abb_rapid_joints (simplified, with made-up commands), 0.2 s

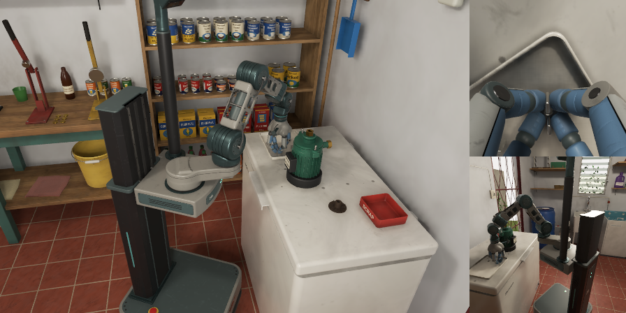R joints -28 -42 29 105 1 46 -61, 342 445 22, 1 0 -100, -65 76 0, 12, tips 0 -14 156, 14 0 157, 0 18 157, -16 0 157. Torso joints 582. Base. Camera 589 -1018 927, -25 80 -54, 95 31 1
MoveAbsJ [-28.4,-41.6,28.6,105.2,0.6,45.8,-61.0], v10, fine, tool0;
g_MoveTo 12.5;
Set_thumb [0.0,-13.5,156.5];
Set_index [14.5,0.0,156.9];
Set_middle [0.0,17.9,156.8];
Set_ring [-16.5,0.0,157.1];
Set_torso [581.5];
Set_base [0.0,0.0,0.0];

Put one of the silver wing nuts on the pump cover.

MoveAbsJ [-28.5,-41.5,27.1,104.9,0.6,47.7,-61.0], v60, fine, tool0;
g_MoveTo 0.0;
Set_thumb [0.0,-5.6,152.3];
Set_index [0.0,0.0,149.8];
Set_middle [0.0,3.1,149.0];
Set_ring [-2.6,0.0,149.8];
